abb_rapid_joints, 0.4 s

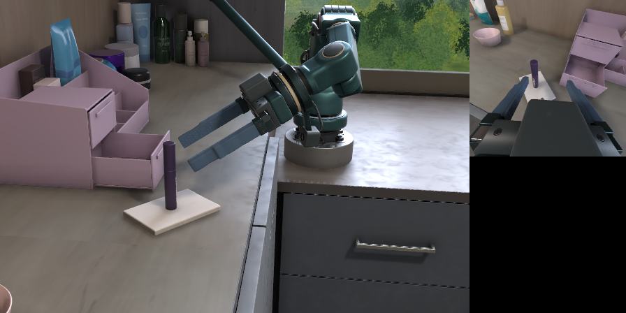R joints -48 55 58 -67 65 104, 464 201 78, 79 -37 -49, -43 -90 0, 80. Camera 889 829 369, -58 -73 -37, -79 62 1
MoveAbsJ [-47.9,55.2,57.9,-67.3,64.8,103.8], vmax, fine, tool0;
g_MoveTo 80.0;

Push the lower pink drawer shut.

MoveAbsJ [-45.3,54.1,61.9,-59.8,73.2,110.4], vmax, fine, tool0;
